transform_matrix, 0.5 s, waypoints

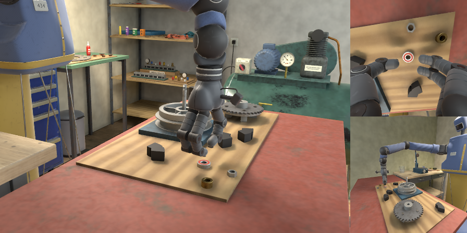R 912 -486 54, 0 -1 -100, -35 -94 0, 42, tips 0 -33 158, 15 31 160, -15 32 160. Camera 1045 -1259 374, -25 92 -29, 96 27 3
matrix: 0.937 -0.348 0.000 0.912 -0.348 -0.937 -0.005 -0.486 0.002 0.005 -1.000 0.054; gripper: 0.042; thumb: 0.000 -0.033 0.158; index: 0.015 0.031 0.160; middle: -0.015 0.032 0.160

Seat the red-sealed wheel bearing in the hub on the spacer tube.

matrix: 0.937 -0.349 0.000 0.912 -0.349 -0.937 -0.005 -0.483 0.002 0.005 -1.000 0.034; gripper: 0.043; thumb: 0.000 -0.034 0.158; middle: -0.015 0.032 0.161
